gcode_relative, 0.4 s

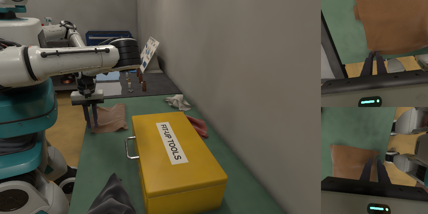R 258 25 27, 0 0 -100, -98 20 0, 19. L 294 219 28, 0 1 -100, -21 -98 -1, 12. Base. Camera 215 -765 511, 40 79 -46, 90 -43 3

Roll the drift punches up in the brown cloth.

T1 G91 G1 X-10.3 Y2.4 Z2.7 A0.0 B0.0 C-0.2 S23.9
T2 G91 G1 X-6.9 Y3.9 Z6.0 A0.0 B0.0 C0.0 S28.5
